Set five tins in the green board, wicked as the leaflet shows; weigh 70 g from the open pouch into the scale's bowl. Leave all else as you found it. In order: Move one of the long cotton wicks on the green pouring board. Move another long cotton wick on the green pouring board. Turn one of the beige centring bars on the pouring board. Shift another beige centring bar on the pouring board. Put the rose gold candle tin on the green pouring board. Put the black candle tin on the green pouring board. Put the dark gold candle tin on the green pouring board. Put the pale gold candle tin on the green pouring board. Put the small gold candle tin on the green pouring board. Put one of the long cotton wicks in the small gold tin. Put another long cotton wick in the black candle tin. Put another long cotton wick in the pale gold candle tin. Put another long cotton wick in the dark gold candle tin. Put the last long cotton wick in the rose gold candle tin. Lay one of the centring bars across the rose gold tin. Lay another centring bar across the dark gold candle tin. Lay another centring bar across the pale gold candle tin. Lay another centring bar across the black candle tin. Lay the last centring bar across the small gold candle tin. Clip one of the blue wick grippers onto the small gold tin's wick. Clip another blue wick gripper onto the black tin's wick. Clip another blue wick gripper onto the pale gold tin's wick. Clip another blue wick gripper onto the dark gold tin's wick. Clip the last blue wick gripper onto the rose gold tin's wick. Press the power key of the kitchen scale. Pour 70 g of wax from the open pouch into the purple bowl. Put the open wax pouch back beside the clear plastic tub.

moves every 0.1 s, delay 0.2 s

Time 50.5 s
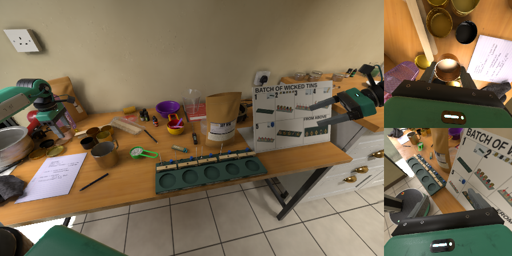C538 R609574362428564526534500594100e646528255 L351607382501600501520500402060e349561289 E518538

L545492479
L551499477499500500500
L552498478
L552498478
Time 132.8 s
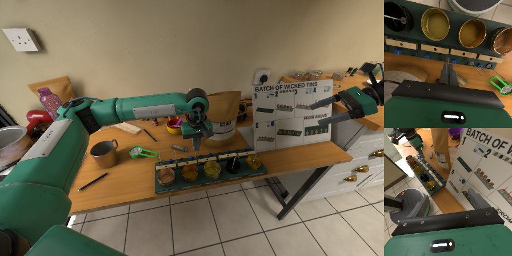C538 R609573362428564526534500594100e645528254 L503612357500600500402500479001e411565346 E518538

L501473496
L505466491
L514471482
L524485470
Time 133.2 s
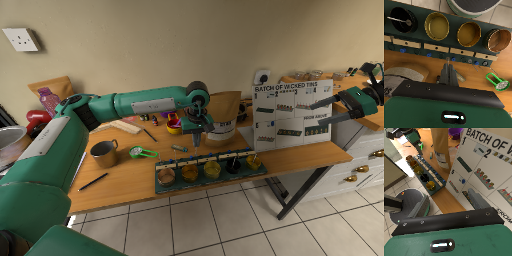C538 R609573362428564526534500594100e645528254 L504602355500600500402500479001e413561347 E518538

L530500463
L529509462
L521516470
L510522485
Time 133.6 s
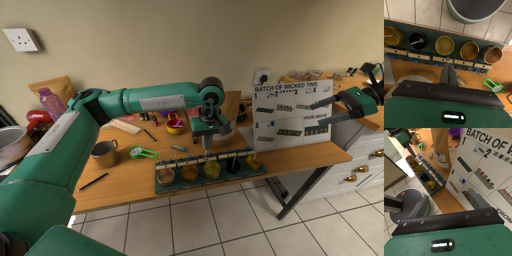C538 R609573362428564526534500594100e645528254 L516601342500600500402500479001e424560349 E518538

L502521495
L499513499
L499504500
L499500499
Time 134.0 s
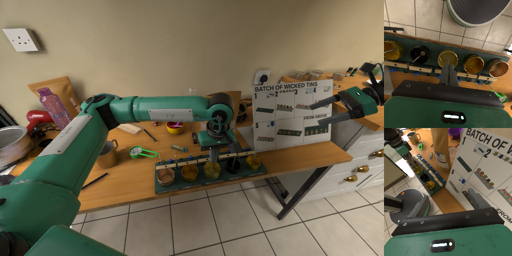C538 R609573362428564526534500594100e645528254 L519608338500600500402500479001e427564350 E518538

hold
hold
hold
L499501499
L499503498
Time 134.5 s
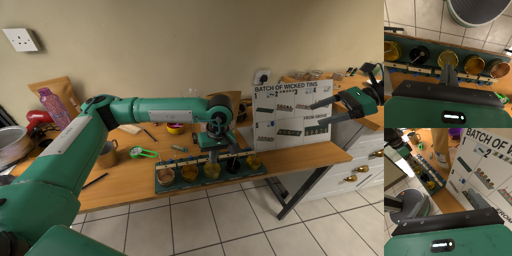C538 R609573362428564526534500594100e645528254 L519609338500600500402500479001e427564350 E518538

L499503498
L499503499
L499503499
L499502498
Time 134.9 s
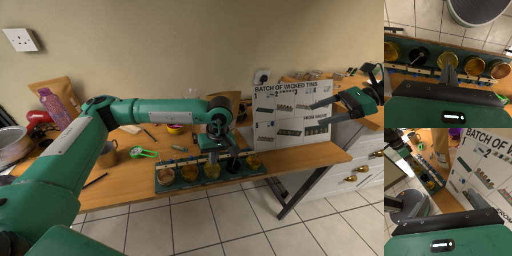C538 R609573362428564526534500594100e645528254 L518610337500600500402500479001e427565350 E518538

L499501499
L499500499
hold
hold
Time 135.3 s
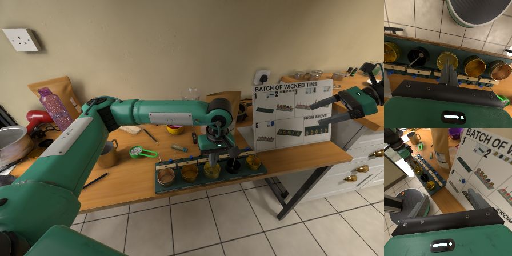C538 R609573362428564526534500594100e645528254 L518611337500600500402500479001e427565350 E518538

L499499500500500500515
hold
hold
hold
L499498499
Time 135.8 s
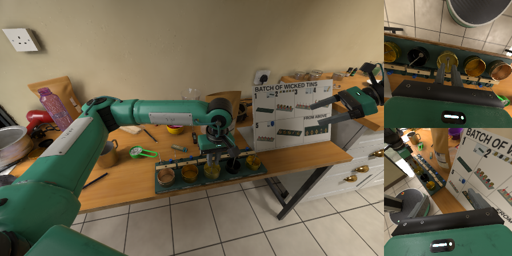C538 R609573362428564526534500594100e645528254 L518611337500600500402500479016e427565350 E518538

L499490499
L498480500
L491472503
L481471506
L468481510e470489494
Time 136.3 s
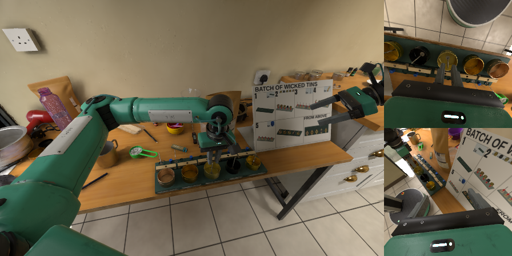C538 R609573362428564526534500594100e645528254 L518607337500600499402500479016e427563350 E518538

L458492516
L453498520
L453498521
L453500520
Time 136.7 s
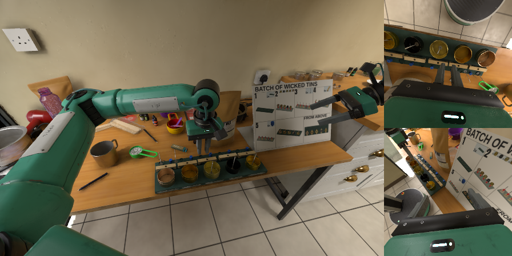C538 R609573362428564526534500594100e645528254 L504599343500600500402500479016e410559346 E518538

L455503517
L468511511
L482517506
L493515502
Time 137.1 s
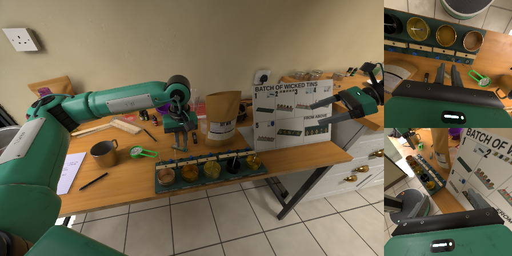C538 R609573362428564526534500594100e645528254 L485600351500600499402500479016e393561339 E518538

L497508500
L499502499
hold
hold
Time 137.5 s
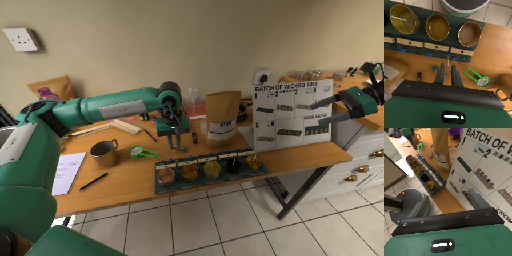C538 R609573362428564526534500594100e645528254 L482605352500600499402500479016e391563337 E518538

L499501500
L498504501
L498512501
L499517500
L500514500
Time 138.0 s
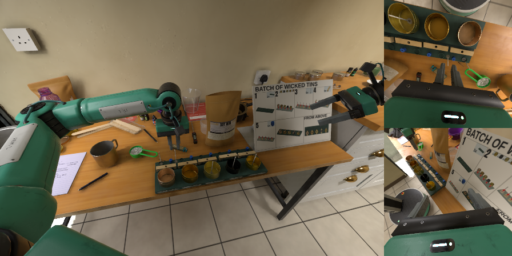C538 R609573362428564526534500594100e645528254 L482606352500600500402500479016e391564337 E518538

L499506500
L499501500
hold
hold
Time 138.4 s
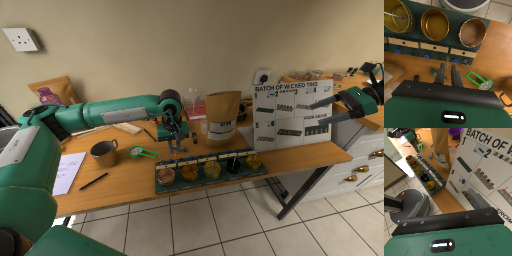C538 R609573362428564526534500594100e645528254 L482612353500600499402500479016e391566337 E518538

L500499499500500500484
hold
hold
hold
L499493500
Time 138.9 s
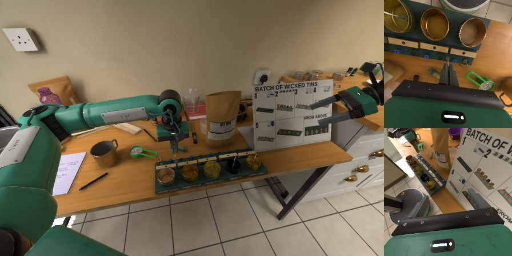C538 R609573362428564526534500594100e645528254 L482612353500600499402500479001e391566337 E518538

L499482500e500490501
L502472496
L506466490
L514472480
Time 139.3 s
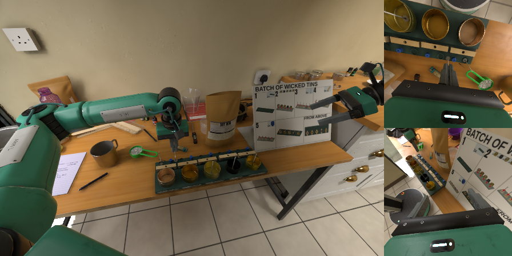C538 R609573362428564526534500594100e645528254 L482607353500600499402500479001e391563337 E518538

L523486470
L528498464
L528507464
L521515472
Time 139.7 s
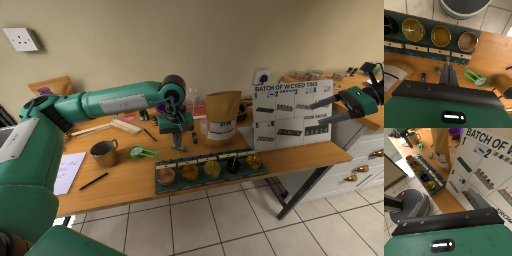C538 R609573362428564526534500594100e645528254 L489598344500600500402500479001e399560342 E518538

L511521485500500499500
L503520494e502507501
Re499500503 L500513498e500504500
L499505499
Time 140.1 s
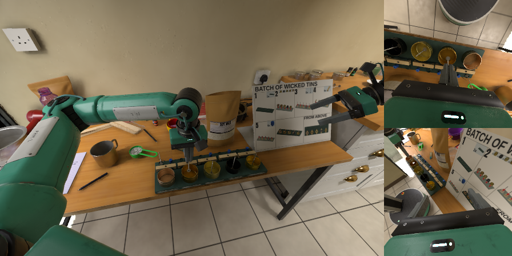C538 R609573362428564526534500594100e645528254 L497605334500600500402500479001e405563344 E518538

hold
L499501499
hold
hold
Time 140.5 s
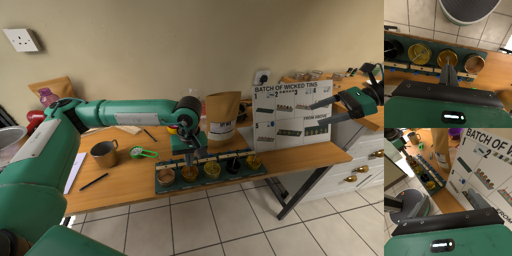C538 R609573362428564526534500594100e645528254 L497608334500600500402500479001e405564344 E518538

L500501500
L501503500
L501505500
L500506500
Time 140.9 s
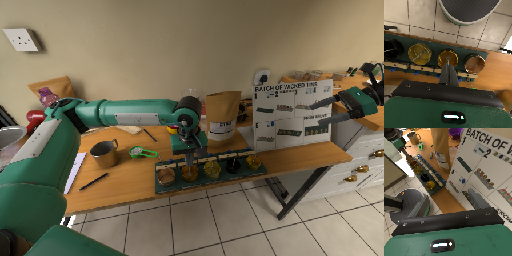C538 R609573362428564526534500594100e645528254 L497609334500600500402500479001e405564344 E518538

L499505500
L499503499
hold
L499500499
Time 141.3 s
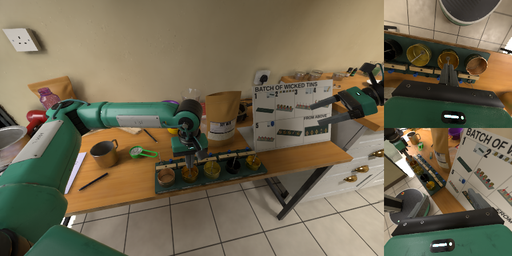C538 R609573362428564526534500594100e645528254 L497611334500600500402500479001e405565344 E518538

hold
hold
L500500499500500500515
hold
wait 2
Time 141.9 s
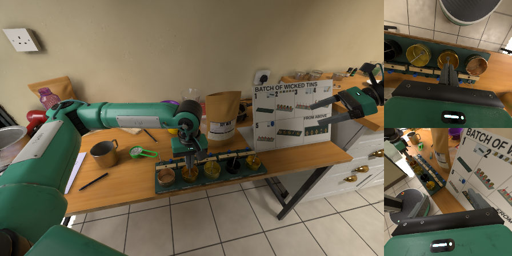C538 R609573362428564526534500594100e645528254 L497611334500600500402500479016e405566344 E518538

L499494499
L498484499
L493476502
L483471508
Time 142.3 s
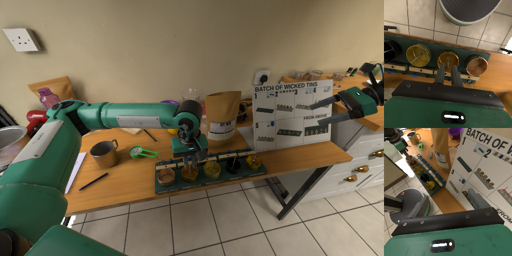C538 R609573362428564526534500594100e645528254 L497610334500600500402500479016e405564344 E518538

L470476516
L458488521
L450498523
L446502524
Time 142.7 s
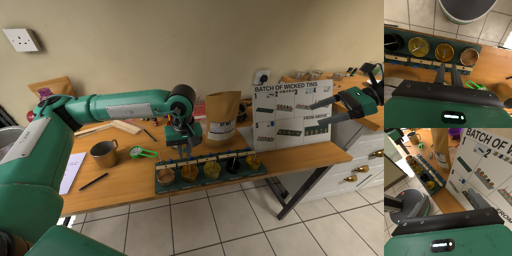C538 R609573362428564526534500594100e645528254 L488600339500600500402500479016e394561339 E518538

L454508520
L471515512e478504483
L487516506e490502492
L495510503e496502497
